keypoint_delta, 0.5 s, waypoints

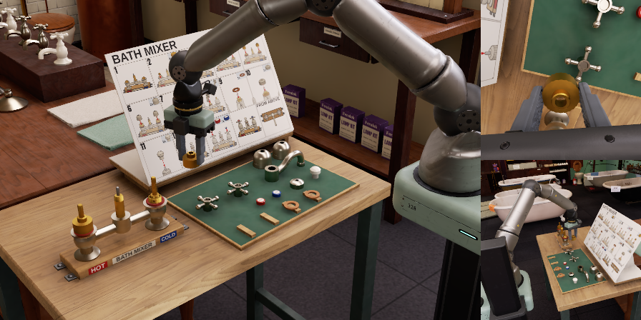R -125 716 1380, 0 100 0, 88 0 -47, 40. Base. Camera 1680, -1 47 89, 100 1 0

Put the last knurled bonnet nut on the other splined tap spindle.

R434465414504500466497500532 B500500500
